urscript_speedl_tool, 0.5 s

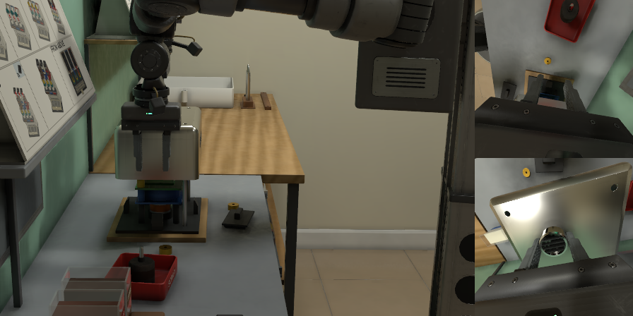R -170 312 1584, 0 100 0, 3 0 -100, 49. L -159 383 1364, 1 100 0, -100 1 -2, 41. Base. Camera 1333, 0 26 97, 100 -2 0

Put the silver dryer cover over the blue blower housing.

speedl(in_tool([0.000, 0.000, 0.136, 0.01, 0.00, 0.00]), a=5) # right
rq_move(165) # right
speedl(in_tool([0.000, 0.000, 0.000, 0.00, 0.00, 0.00]), a=5) # left
rq_move(161) # left
set_base([0.000, 0.000, 0.000])
